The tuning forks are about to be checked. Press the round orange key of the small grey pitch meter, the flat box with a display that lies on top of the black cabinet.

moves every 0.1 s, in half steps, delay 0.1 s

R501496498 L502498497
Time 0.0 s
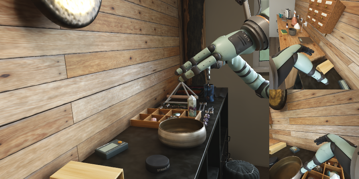C511 R566536487451561438413473542080t513490603i518589604m503590605e662565521 L529513359438548562563483576080t513510603i518411604m503411605e573516282

Lt506497501i500497499m500499500
R503498499 Lt531478501i501492497m500492499
Lt549452489i503479488m500481496
Lt543430472i504473481m500470487
Lt511424460i504477481m500471483
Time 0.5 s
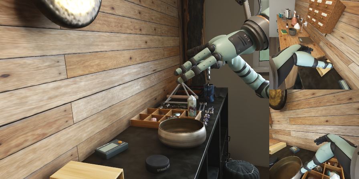C511 R566536488451561438413473542080t513490603i518589604m503590605e662565521 L529514359438548562563483576072t552482601i520398598m503397603e573516282

Lt487444467i502486486m500484489
Lt484472484i501497497m500492493
Lt490492496i499501501
Lt496505505i494521516m500518512
Lt492518510i492549523m500563513
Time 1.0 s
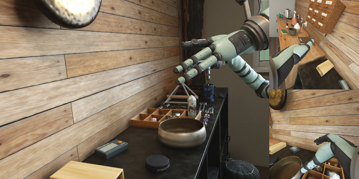C511 R566536488451561438413473542080t513490603i518589604m503590605e662565521 L529514359438548562563483576025t552417565i522383586m503374589e573516282

Lt483530509i494567517m501585484
Lt473537500i497554506m502565464
Lt476529495i500532498m502530465
Lt484520494m501506484
Lt493508497m500502494
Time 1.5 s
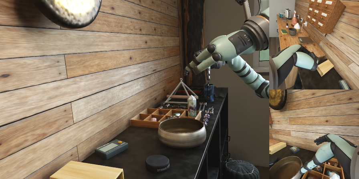C511 R566536488451561438413473542080t513490603i518589604m503590605e662565521 L529514359438548562563483576000t524456571i514454606m505462569e573516282

Lt496504498i500502500m500501495
L491500499496504502500t498502498i500502500
L475504498492510504500i500504499
L457510503488518507500m500500499
L441516509483524510500
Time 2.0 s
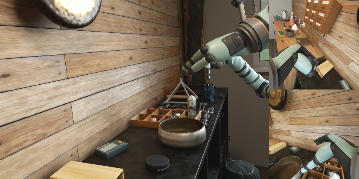C511 R566536488451561438413473542080t513490603i518589604m503590605e662565521 L525514360441549564568488573000t518462567i514459605m505464563e570518282

L433522520481528514500
L434526530481528514500
L435526538481528514500e469528510
L440526549481528514500e458526523
L444530558479528513500e438542535
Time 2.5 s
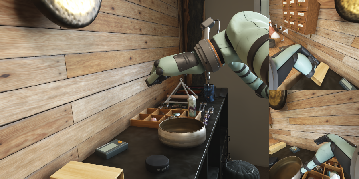C511 R566536487451561438413473542080t513490603i518589604m503590605e662565521 L507522368452556568585508553000t518462567i514460605m505464563e556531283

L444534568479528513500e428552550
L449538576481528514500
L452538581481528514500
L457538582482528512500
R504496498 L462540585482526512500
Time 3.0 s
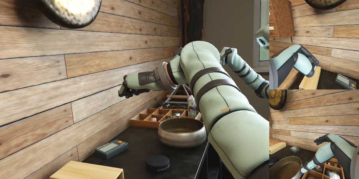C511 R566536488451561438413473542080t513490603i518589604m503590605e662565521 L492533389464565567593526525000t518462567i514460605m505464563e539543296

L465542587482526512500
L467542589484526513500
L470544588485524512500
L472546587483524510500
L477548588483524510500
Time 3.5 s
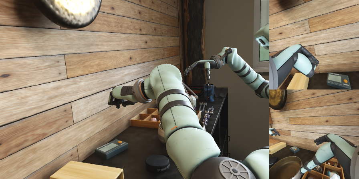C511 R566536487451561438413473542080t513490603i518589604m503590605e662565521 L483546413473573563593538496000t518462567i514460605m505464563e528553315

L480552588485524512500
L482556584485526512500e488538574
L485562579483526510500
L490564568483524510500
L497564554486522510500
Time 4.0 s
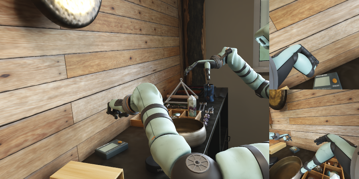C511 R566536488451561438413473542080t513490603i518589604m503590605e662565521 L478563437480581555584543467000t518462567i514460605m505464563e524560334

L502554533490518508500
L504544512491512506500
L504528501495508504500
L504510498
hold
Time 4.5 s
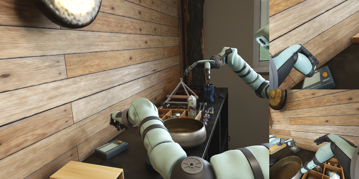C511 R566536488451561438413473542080t513490603i518589604m503590605e662565521 L478576443482584551576545453000t518462567i514460605m505464563e524565340

L501496498500500500500
hold
L501504498
L499518497
L499528497
L502532497
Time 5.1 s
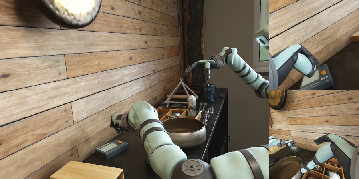C511 R566536488451561438413473542080t513490603i518589604m503590605e662565521 L478579443482584550576545453000t518462567i514460605m505464563e525567340

L502530497
L501526498
L501518498
L502514497
L502510497
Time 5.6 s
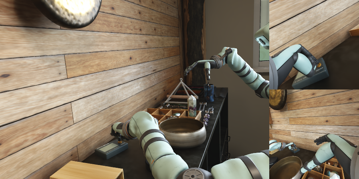C511 R566536488451561438413473542080t513490603i518589604m503590605e662565521 L478586443482584551576545453000t518462567i514460605m505464563e525571339

L501506498
L501504498
hold
hold
L501484498
L502460497
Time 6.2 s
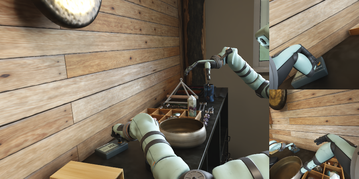C511 R566536487451561438413473542080t513490603i518589604m503590605e662565521 L478587443481584551576545453000t518462567i514459605m505464563e526572339

L508432491e496470499
L518412483e493460493
L532408474e493452481
L537418467e497458476
L533436469
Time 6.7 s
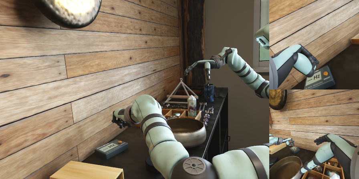C511 R566536488451561438413473542080t513490603i518589604m503590605e662565521 L482570440482584551576545453000t518462567i514460605m505464563e524563336

L527460475
L516478487
L506492494
hold
hold
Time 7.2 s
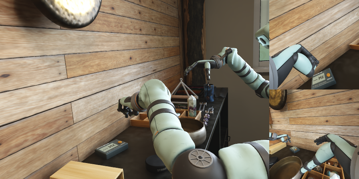C511 R566536488451561438413473542080t513490603i518589604m503590605e662565521 L487561435482584551576545453000t518462567i514460605m505464563e524557332

hold
hold
L502494497
hold
L502494497
hold
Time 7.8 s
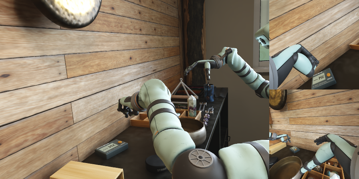C511 R566536488451561438413473542080t513490603i518589604m503590605e662565521 L488560435482584551576545453000t518462567i514460605m505464563e524557331

hold
hold
hold
hold
hold
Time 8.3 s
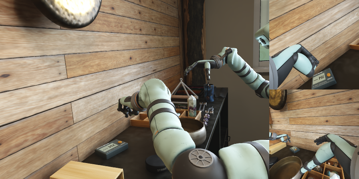C511 R566536488451561438413473542080t513490603i518589604m503590605e662565521 L488560435482584551576545453000t518462567i514460605m505464563e524557331

hold
hold
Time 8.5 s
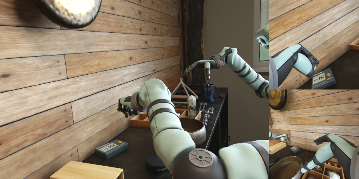C511 R566536488451561438413473542080t513490603i518589604m503590605e662565521 L488560435482584551576545453000t518462567i514460605m505464563e524557331

hold
hold
hold
hold
hold
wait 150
done
